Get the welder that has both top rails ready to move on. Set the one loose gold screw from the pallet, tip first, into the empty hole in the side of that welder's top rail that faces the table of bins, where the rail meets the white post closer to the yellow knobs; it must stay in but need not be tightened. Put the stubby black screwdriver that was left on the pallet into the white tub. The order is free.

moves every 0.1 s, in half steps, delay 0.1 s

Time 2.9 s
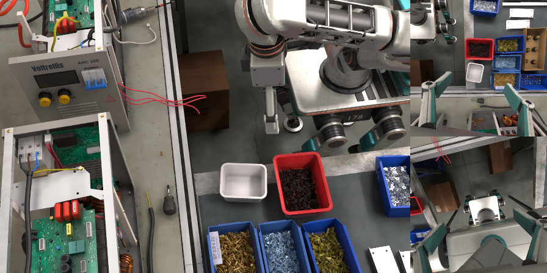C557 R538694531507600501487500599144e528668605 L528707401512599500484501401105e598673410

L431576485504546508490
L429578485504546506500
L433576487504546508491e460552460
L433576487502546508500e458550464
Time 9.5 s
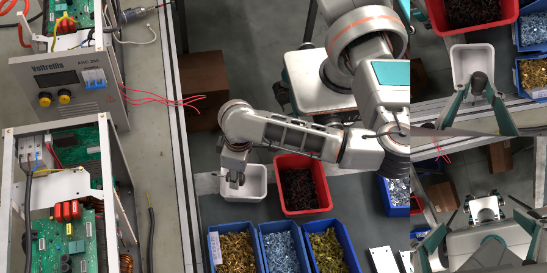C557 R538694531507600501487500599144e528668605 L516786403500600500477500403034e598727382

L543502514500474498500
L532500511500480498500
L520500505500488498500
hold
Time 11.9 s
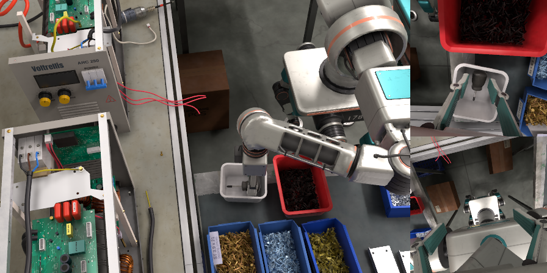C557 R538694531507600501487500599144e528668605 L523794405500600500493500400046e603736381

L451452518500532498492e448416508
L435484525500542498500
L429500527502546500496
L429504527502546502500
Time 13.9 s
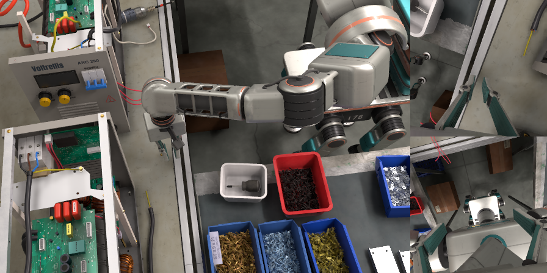C557 R538694531507600501487500599144e528668605 L465795427501600499402501479019e542710409

L468512511500516502500
L482508507
hold
hold
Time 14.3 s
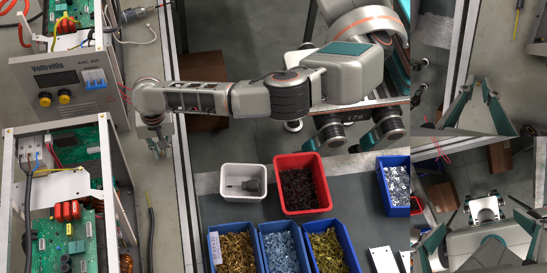C557 R538694531507600501487500599144e528668605 L460797429501600499401501488019e539711412

hold
L500512496e500510496
L500522496e498518494
L502526496
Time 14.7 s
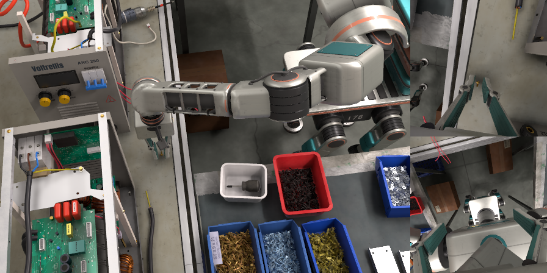C557 R538694531507600501487500599144e528668605 L459798429500600499401500488019e539712411

L502518498
L500508498
L500508498500500498491
L500508498500500498491
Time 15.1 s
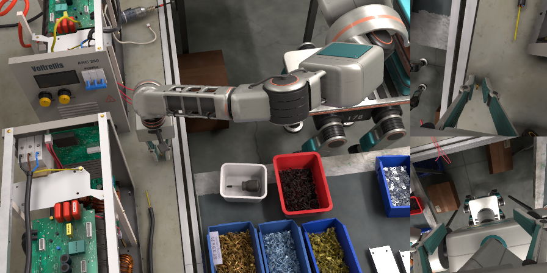C557 R538694531507600501487500599144e528668605 L459800429500600499401500488018e539714411

L500508498498500498491
L504506500498500500492
hold
hold
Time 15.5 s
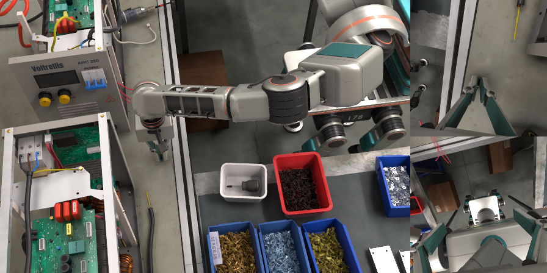C557 R538694531507600501487500599144e528668605 L459800429500600498401500488007e538714411

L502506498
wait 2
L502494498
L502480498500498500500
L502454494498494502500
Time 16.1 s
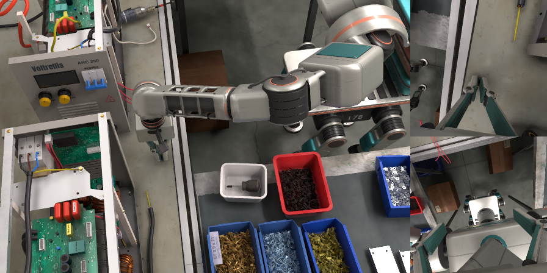C557 R538694531507600501487500599144e528668605 L459799428500600498401500488006e539713411

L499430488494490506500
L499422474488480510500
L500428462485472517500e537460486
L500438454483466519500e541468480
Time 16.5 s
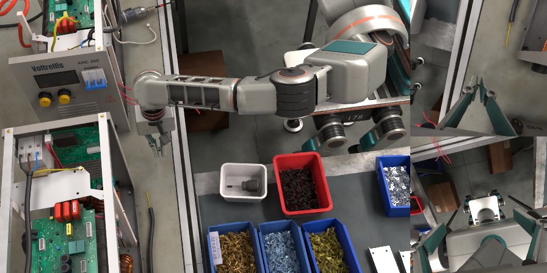C557 R538694531507600501487500599144e528668605 L459788426496600494402495480007e542708411

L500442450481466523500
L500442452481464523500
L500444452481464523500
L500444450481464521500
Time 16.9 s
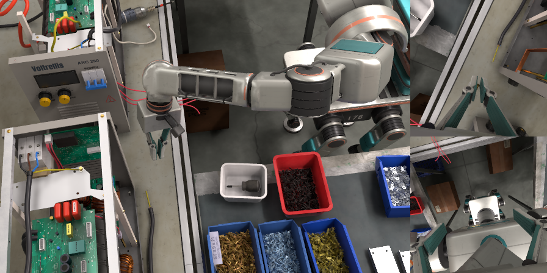C557 R538694531507600501487500599144e528668605 L459778417485597481410479461008e549702407

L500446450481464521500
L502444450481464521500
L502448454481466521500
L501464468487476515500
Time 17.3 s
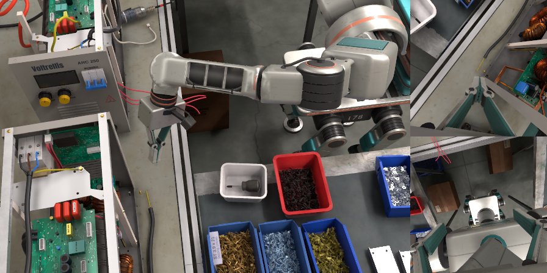C557 R538694531507600501487500599144e528668605 L459768408478592467425462446000e554697407

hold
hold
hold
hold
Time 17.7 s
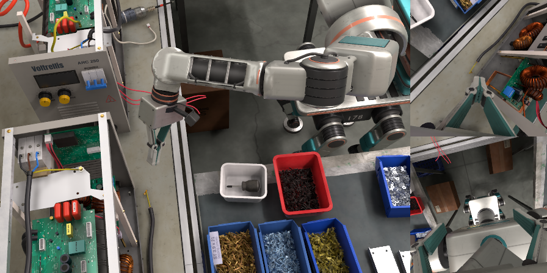C557 R538694531507600501487500599144e528668605 L459765405477589461431457442000e555695408

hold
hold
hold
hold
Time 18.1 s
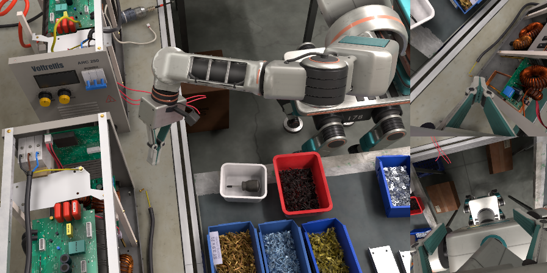C557 R538694531507600501487500599144e528668605 L459765405477589461431457442000e555695408

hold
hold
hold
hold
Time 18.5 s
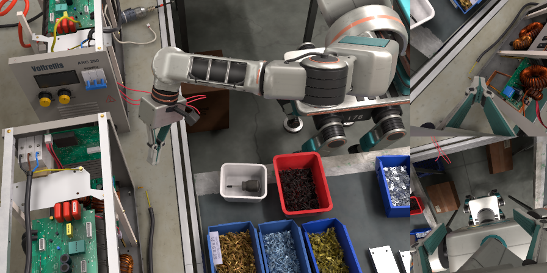C557 R538694531507600501487500599144e528668605 L459765405477589461431457442000e555695408

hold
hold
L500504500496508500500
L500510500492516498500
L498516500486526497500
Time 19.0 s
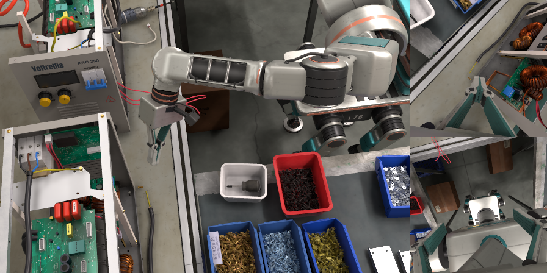C557 R538694531507600501487500599144e528668605 L459765406476589461430456443000e555695408

L498520500482532497510
L496522500480538497507
L498522498480542497500
L498524498478542495500
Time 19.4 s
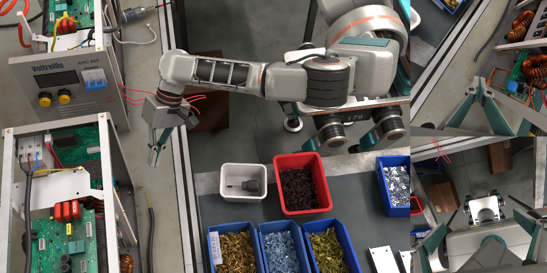C557 R538694531507600501487500599144e528668605 L459768406470585457421453461005e556695406

L498524500478542495504
L496524500478542495500
L496524500480542497500
L496524500480542497500
